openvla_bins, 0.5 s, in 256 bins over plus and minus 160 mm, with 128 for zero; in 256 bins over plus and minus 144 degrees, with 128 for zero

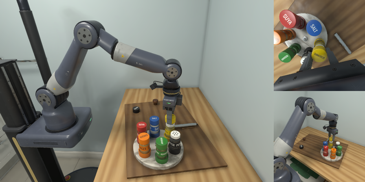R 148 119 681, 7 90 43, 35 -42 84, 44. Base. Camera 556, -6 -90 -43

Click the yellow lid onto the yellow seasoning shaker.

129 134 132 128 128 128 73 128 128 128
